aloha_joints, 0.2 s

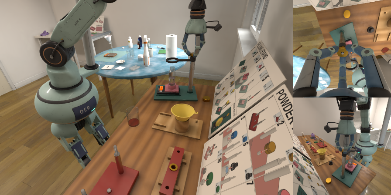R joints -34 39 56 -4 79 151, 514 341 223, 0 0 -100, -45 -90 0, 22, tips 0 -18 145, 18 8 146, -16 11 146. Torso joints 280. Base. Camera 766 -400 463, -50 69 -53, 83 56 -6
[-0.593, 0.677, 0.973, -0.075, 1.387, 2.635, 0.16, 0.000, -0.018, 0.145, 0.018, 0.008, 0.146, -0.016, 0.011, 0.146, 0.280, 0.000, 0.000, 0.000]

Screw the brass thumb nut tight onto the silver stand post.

[-0.593, 0.677, 0.974, -0.074, 1.386, 2.783, 0.05, 0.000, 0.001, 0.135, -0.010, -0.002, 0.129, 0.005, -0.008, 0.130, 0.280, 0.000, 0.000, 0.000]
